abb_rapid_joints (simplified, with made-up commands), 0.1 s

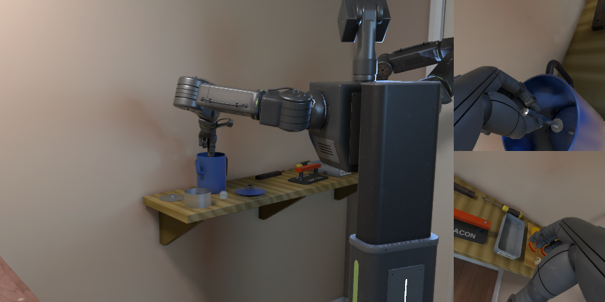R joints -12 125 17 120 93 -48 49, 482 -299 292, 0 0 -100, 100 0 0, 81, tips 13 -10 103, 18 89 104, 3 90 105, -11 90 102, -24 88 86. L joints 104 52 -117 89 81 -41 27, 619 269 141, 0 2 -100, -96 28 0, 0, tips 13 -33 104, 20 -47 105, 5 -43 105, -8 -35 52, -18 -34 47. Torso joints 744. Base. Camera -1156 837 490, 93 -33 -18, -34 -94 0
T_ROB_R: MoveAbsJ [-11.8,125.0,17.2,120.4,93.3,-47.6,49.3], v10, fine, tool0;
T_ROB_R: g_MoveTo 80.6;
T_ROB_R: Set_thumb [12.5,-10.4,103.3];
T_ROB_R: Set_index [17.7,89.0,104.3];
T_ROB_R: Set_middle [3.3,89.6,105.3];
T_ROB_R: Set_ring [-10.5,89.9,102.2];
T_ROB_R: Set_little [-23.7,87.8,85.8];
T_ROB_L: MoveAbsJ [103.9,52.2,-116.6,89.2,81.1,-40.8,27.4], v10, fine, tool0;
T_ROB_L: g_MoveTo 0.0;
T_ROB_L: Set_thumb [13.2,-33.3,104.4];
T_ROB_L: Set_index [19.9,-47.4,104.9];
T_ROB_L: Set_middle [5.4,-42.6,104.9];
T_ROB_L: Set_ring [-8.3,-34.5,52.4];
T_ROB_L: Set_little [-17.9,-33.8,47.4];
Set_torso [744.3];
Set_base [0.0,0.0,0.0];

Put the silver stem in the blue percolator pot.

T_ROB_L: MoveAbsJ [103.5,52.2,-116.8,89.6,79.4,-40.1,28.7], v40, fine, tool0;
T_ROB_L: g_MoveTo 0.4;
T_ROB_L: Set_thumb [13.1,-35.8,103.3];
T_ROB_L: Set_index [19.3,-44.9,104.0];
T_ROB_L: Set_middle [5.4,-42.1,104.6];
T_ROB_L: Set_ring [-8.3,-34.7,52.3];
T_ROB_L: Set_little [-17.7,-33.8,47.5];
Set_base [0.0,-0.1,0.0];
